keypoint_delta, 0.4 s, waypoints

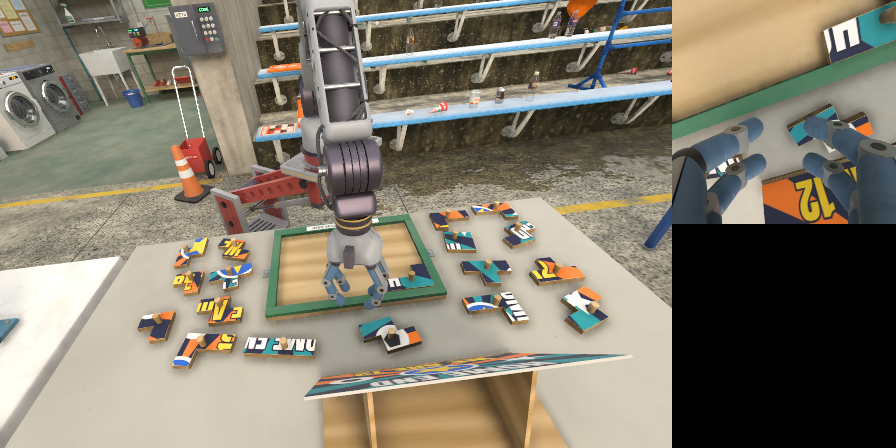R 1 454 375, -2 99 -11, 97 -1 -24, 34, tips 18 -25 146, 18 25 146, -18 25 146, -18 -25 146. Base. Camera 1335, -5 61 79, 100 8 0

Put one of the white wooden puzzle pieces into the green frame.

R347512414515501533499501516t500501500i500500500m500500500r500500500 B500500500
